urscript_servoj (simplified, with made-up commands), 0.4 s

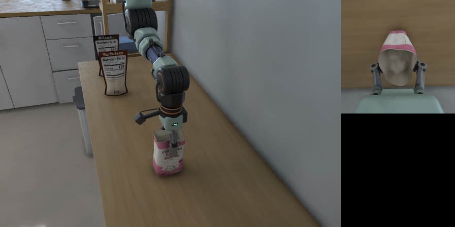R joints -9 16 71 0 -87 92, 424 66 109, -1 0 -100, -99 -12 1, 59. Torso joints 557. Base. Camera 1048 -92 689, -79 20 -58, 21 98 5
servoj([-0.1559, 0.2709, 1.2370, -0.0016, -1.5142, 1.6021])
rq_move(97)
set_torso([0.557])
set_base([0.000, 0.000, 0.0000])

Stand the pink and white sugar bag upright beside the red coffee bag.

servoj([-0.1480, 0.2220, 1.3209, -0.0018, -1.5485, 1.5942])
rq_move(111)
set_base([0.000, 0.000, 0.0002])
